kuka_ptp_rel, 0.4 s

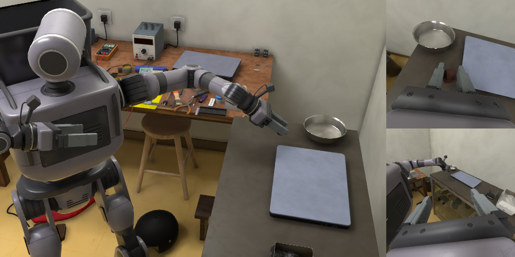R joints 69 31 -26 124 -80 69 -15, 334 -27 282, 8 96 -28, 95 1 30, 94. L joints 127 112 -116 116 -144 72 58, 372 651 68, 54 62 -57, 76 -65 0, 33. Torso joints 356. Camera 1239 -305 943, -68 46 -58, 55 83 1

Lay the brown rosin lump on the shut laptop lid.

R: PTP_REL {A1 2.33, A2 -6.23, A3 -11.79, A4 -4.73, A5 -13.10, A6 -0.21, A7 -12.85}
L: PTP_REL {A1 -1.78, A2 -19.57, A3 -8.13, A4 -8.65, A5 1.36, A6 -3.40, A7 13.94}
L: GRIP(29.0)
